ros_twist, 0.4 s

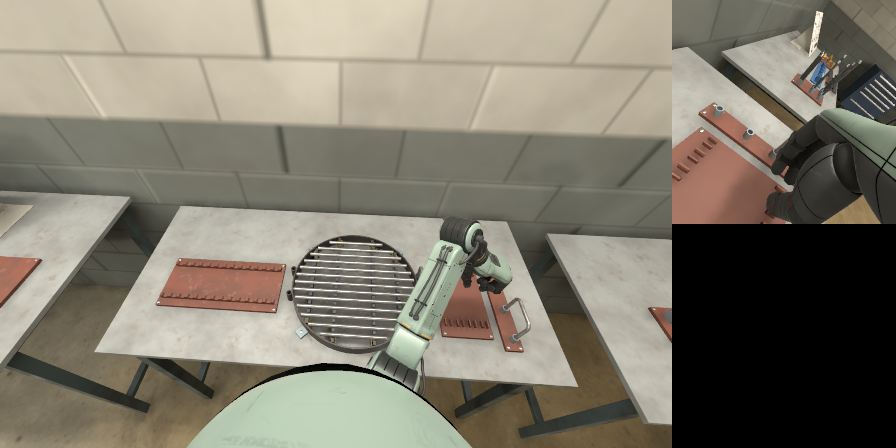R 495 -417 158, -1 2 -100, -10 -100 -2, 20, tips 19 36 149, 31 76 150, 8 75 150, -13 48 79. Head -3 49. Camera 108 -4 873, 66 -4 -75, -6 -100 0

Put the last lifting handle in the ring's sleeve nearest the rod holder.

twist: {linear: {x: -0.105, y: -0.209, z: -0.005}, angular: {x: 0.05, y: -0.02, z: -0.03}}
gripper: {position: 0.020}
thumb: {thumb_x: 0.000, thumb_y: 0.000, thumb_z: 0.000}
index: {index_x: 0.000, index_y: 0.000, index_z: 0.000}
middle: {middle_x: 0.000, middle_y: 0.000, middle_z: 0.000}
ring: {ring_x: 0.000, ring_y: 0.000, ring_z: 0.000}
head: {pan: 0.00, tilt: 0.00}
